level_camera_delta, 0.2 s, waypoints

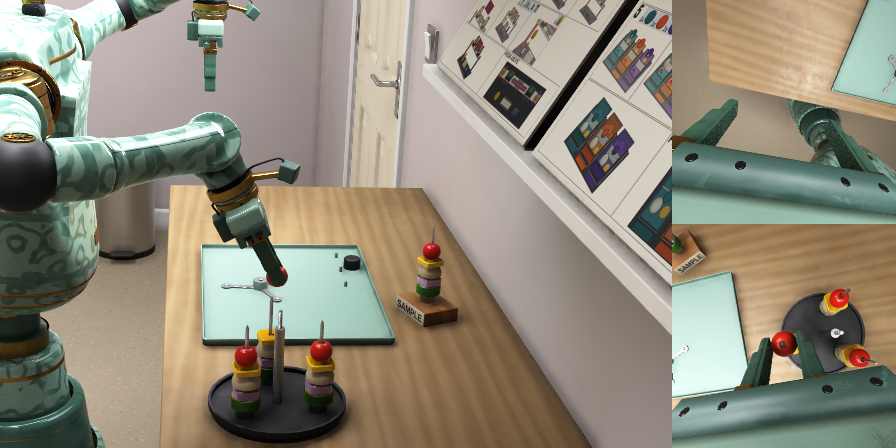R -55 590 1431, 46 89 7, 15 0 -99, 30. L -227 469 2125, 0 100 0, 12 0 -99, 110. Base. Camera 771, 2 34 94, 100 -5 0

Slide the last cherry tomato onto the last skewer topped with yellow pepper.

R492502482500501501490 L500500500500500500500 B500500500
